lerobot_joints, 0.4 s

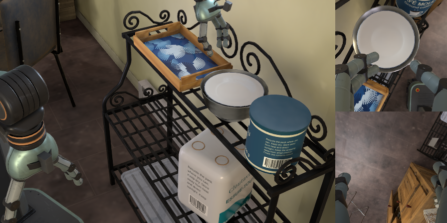R joints 55 0 57 0 -112 -90, 657 -236 1162, 0 0 -100, 0 100 0, 126, tips 0 -75 146, 12 74 147, -12 74 147. L joints 18 47 88 -133 84 -91, 566 498 1116, 38 -1 -93, 0 -100 1, 49, tips 0 39 146, 12 -27 147, -12 -27 147. Torso joints 916. Camera 1145 -512 1771, -47 63 -62, 80 61 0
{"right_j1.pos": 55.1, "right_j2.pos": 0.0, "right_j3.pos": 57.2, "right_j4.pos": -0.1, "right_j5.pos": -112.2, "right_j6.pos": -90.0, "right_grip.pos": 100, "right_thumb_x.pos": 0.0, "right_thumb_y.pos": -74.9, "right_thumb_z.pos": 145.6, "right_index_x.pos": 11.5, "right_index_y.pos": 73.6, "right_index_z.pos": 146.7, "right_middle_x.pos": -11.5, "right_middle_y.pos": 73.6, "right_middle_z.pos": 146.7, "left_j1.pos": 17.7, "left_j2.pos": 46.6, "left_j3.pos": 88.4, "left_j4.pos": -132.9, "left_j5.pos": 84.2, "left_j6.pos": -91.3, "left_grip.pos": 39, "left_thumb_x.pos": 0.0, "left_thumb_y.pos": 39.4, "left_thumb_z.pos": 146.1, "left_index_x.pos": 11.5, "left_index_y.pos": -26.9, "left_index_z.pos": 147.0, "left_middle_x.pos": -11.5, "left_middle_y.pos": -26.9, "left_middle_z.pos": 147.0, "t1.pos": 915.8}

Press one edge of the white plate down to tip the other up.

{"right_j1.pos": 55.1, "right_j2.pos": 0.0, "right_j3.pos": 57.2, "right_j4.pos": -0.1, "right_j5.pos": -112.3, "right_j6.pos": -90.0, "right_grip.pos": 100, "right_thumb_x.pos": 0.0, "right_thumb_y.pos": -74.9, "right_thumb_z.pos": 145.6, "right_index_x.pos": 11.5, "right_index_y.pos": 73.6, "right_index_z.pos": 146.8, "right_middle_x.pos": -11.5, "right_middle_y.pos": 73.6, "right_middle_z.pos": 146.8, "left_j1.pos": 26.0, "left_j2.pos": 39.7, "left_j3.pos": 76.3, "left_j4.pos": -138.6, "left_j5.pos": 73.8, "left_j6.pos": -99.0, "left_grip.pos": 18, "left_thumb_x.pos": 0.0, "left_thumb_y.pos": 19.6, "left_thumb_z.pos": 145.1, "left_index_x.pos": 11.5, "left_index_y.pos": -18.1, "left_index_z.pos": 146.1, "left_middle_x.pos": -11.5, "left_middle_y.pos": -18.1, "left_middle_z.pos": 146.1, "t1.pos": 915.8}
